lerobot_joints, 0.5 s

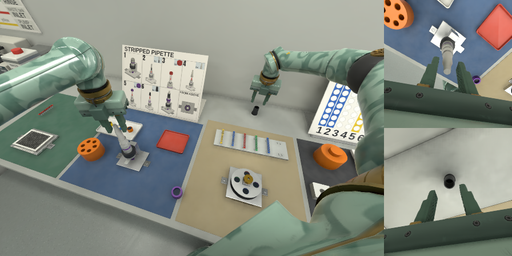R joints 100 65 -114 62 -107 76 -152, 514 -592 85, 9 -12 -99, -79 -61 0, 43. L joints 95 9 -84 74 125 -117 80, 535 19 191, 0 1 -100, -39 -92 -1, 34. Torso joints 313. Base. Head -28 48. Camera 146 -37 545, 59 -31 -74, -47 -88 0
{"right_j1.pos": 99.8, "right_j2.pos": 65.2, "right_j3.pos": -114.4, "right_j4.pos": 62.1, "right_j5.pos": -106.7, "right_j6.pos": 76.4, "right_j7.pos": -151.9, "right_grip.pos": 39, "left_j1.pos": 95.3, "left_j2.pos": 9.4, "left_j3.pos": -83.8, "left_j4.pos": 74.0, "left_j5.pos": 124.6, "left_j6.pos": -116.7, "left_j7.pos": 80.5, "left_grip.pos": 30, "t1.pos": 313.2, "forward.pos": 0.0, "left.pos": 0.0, "turn_left.pos": 0.0, "pan.pos": -28.0, "tilt.pos": 48.1}

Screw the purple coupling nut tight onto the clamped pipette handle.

{"right_j1.pos": 99.4, "right_j2.pos": 64.9, "right_j3.pos": -114.4, "right_j4.pos": 61.7, "right_j5.pos": -106.5, "right_j6.pos": 76.1, "right_j7.pos": -151.9, "right_grip.pos": 39, "left_j1.pos": 100.9, "left_j2.pos": 8.6, "left_j3.pos": -85.6, "left_j4.pos": 88.2, "left_j5.pos": 132.3, "left_j6.pos": -117.3, "left_j7.pos": 96.4, "left_grip.pos": 43, "t1.pos": 315.1, "forward.pos": 0.1, "left.pos": 0.1, "turn_left.pos": 0.0, "pan.pos": -27.9, "tilt.pos": 48.1}
